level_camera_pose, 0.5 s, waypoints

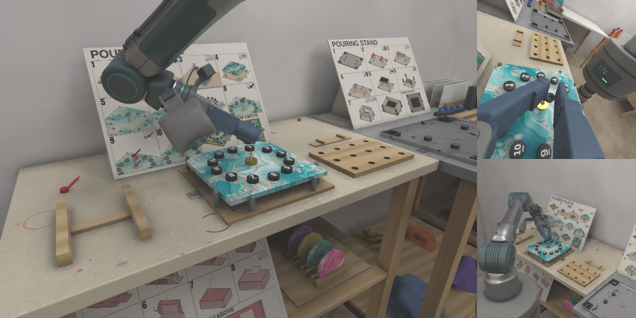R 24 188 561, 87 49 11, 21 -14 -97, 13. Base. Camera 280, -1 39 92, 100 2 0
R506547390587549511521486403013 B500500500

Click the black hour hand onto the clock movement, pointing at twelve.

R506547391587549511521485403000
